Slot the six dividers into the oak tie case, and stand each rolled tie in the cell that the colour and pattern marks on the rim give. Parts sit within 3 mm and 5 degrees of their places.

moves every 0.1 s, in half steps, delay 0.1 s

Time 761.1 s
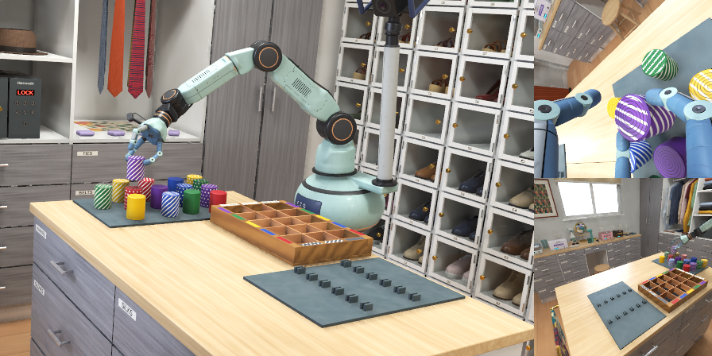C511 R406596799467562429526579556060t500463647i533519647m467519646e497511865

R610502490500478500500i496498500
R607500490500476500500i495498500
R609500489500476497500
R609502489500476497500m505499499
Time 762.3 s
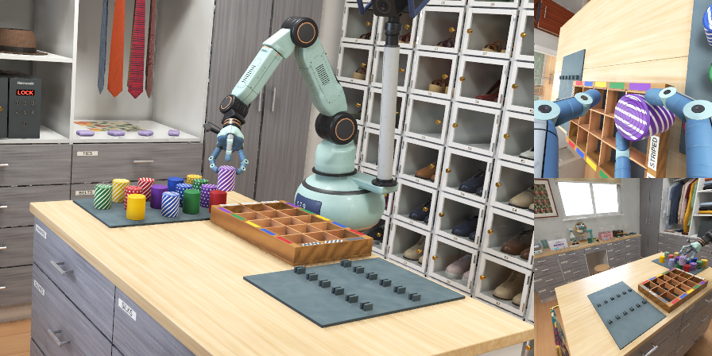C511 R479596792504562422496578562059t500463647i533518647m467518646e525489866

R596506490500478497500i494500499
R583516492500482497500
R556528495500488500500m507499499
R527538498500494500500
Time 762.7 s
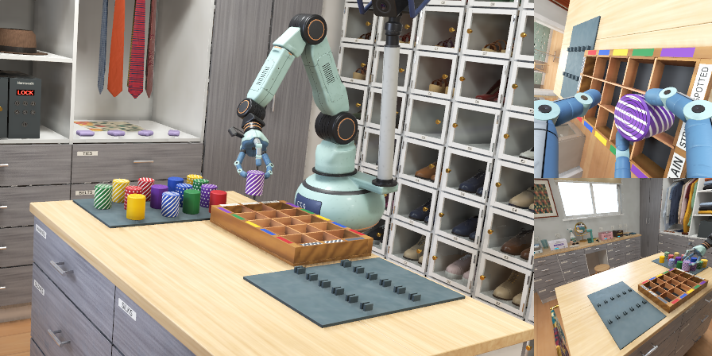C511 R501598791516562423487578561059t500463647i533518647m467518646e530487865

R507534498i493499499
hold
hold
hold
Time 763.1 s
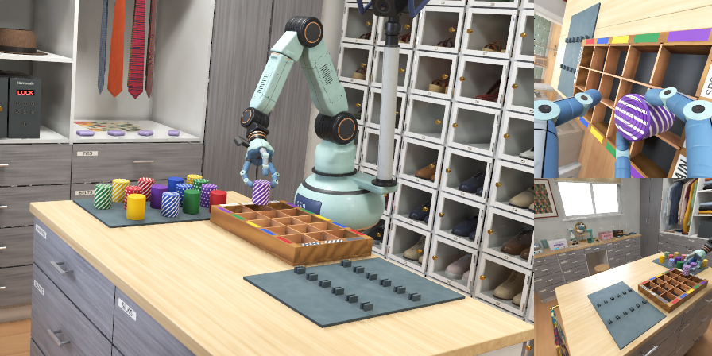C511 R505604790518562424486578560059t500463647i533519647m467518646e527489862

hold
hold
R497524503497500497500m508499499
R496550504494500497500
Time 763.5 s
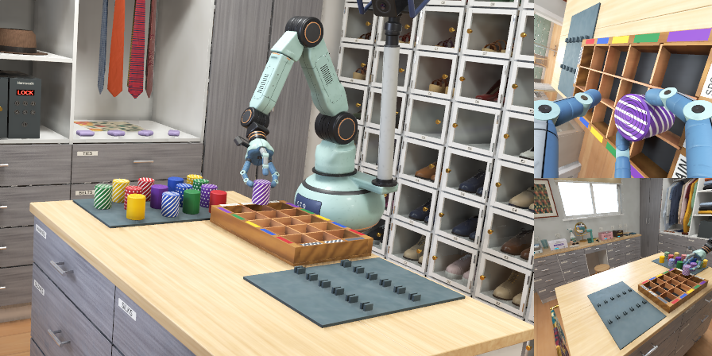C511 R505605790518562424486579560059t500463647i533519647m467518646e527489862

R497560503494500497500
R499558501i492499498
R499544501
R500526500t500494500i497502499m502502499
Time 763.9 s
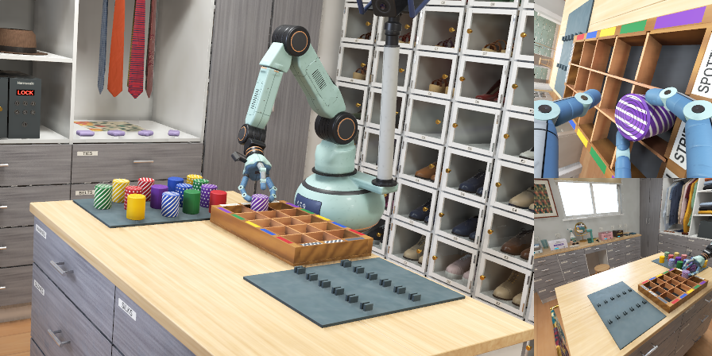C511 R504617791520559422487581558059t500463647i533519647m468519647e517498856

R501512501t500492500i501504499m499504499
Ri502504499m498504499
Rt500496500i503505500m497505500
Ri503503500m496502500
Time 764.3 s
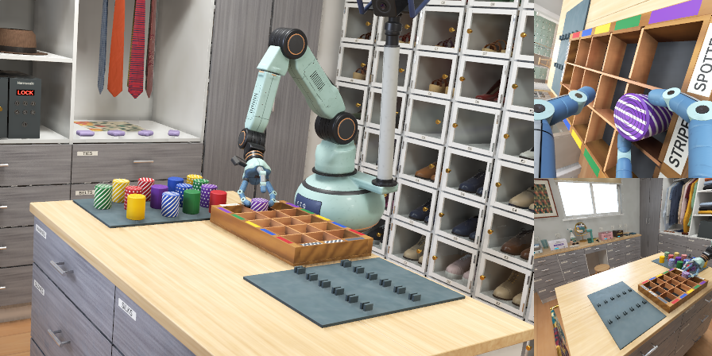C511 R504620791519559422487581558068t500456647i534522646m466522646e514500855

Ri504501501m495500501
Ri504499501
hold
Rm499500500
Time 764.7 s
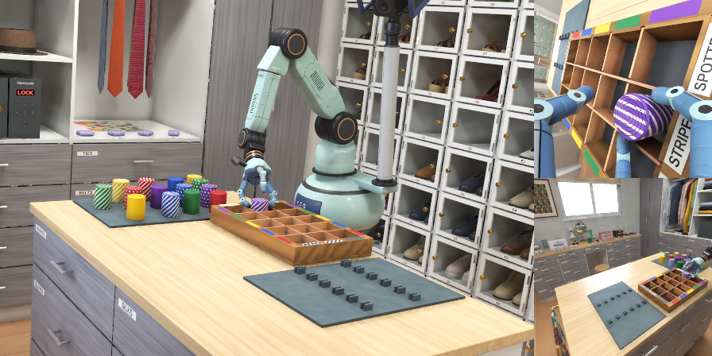C511 R504620791519559422487581558074t500455647i539523647m461523647e515500855

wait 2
R500470500t500499500i501500500m499500500
R499442499
R490436499499492507500
R482442499498484514500
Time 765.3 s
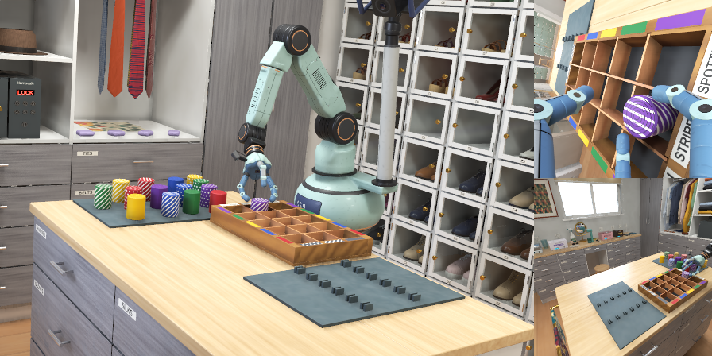C511 R504613791519559422487581558075t500454647i540523647m460523647e519496858

R472466498498478520500
R467490500498474523500
R466500499498472526500
R466500499498470526500
